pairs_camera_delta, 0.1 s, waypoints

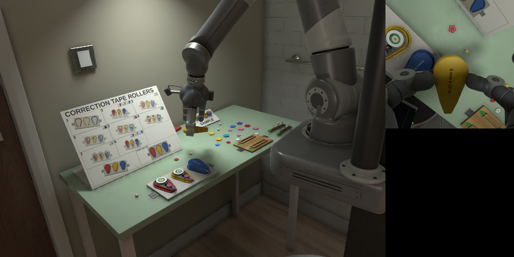R -5 1 1103, -8 87 48, 8 -48 87, 39, tips 0 -32 158, 30 95 176, 0 31 160, -30 98 175. Base. Camera 569, -7 -92 -39

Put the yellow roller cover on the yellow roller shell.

position x=-17 y=+31 z=-64 rotation rx=+0.6 ry=+16.4 rz=+5.7 grip=-14 thumb thumb_x=+0 thumb_y=+4 thumb_z=-2 index index_x=+0 index_y=+0 index_z=+0 middle middle_x=+0 middle_y=-8 middle_z=-3 ring ring_x=+0 ring_y=-4 ring_z=+2 | base forward=-1 left=+0 turn_left=+0.0
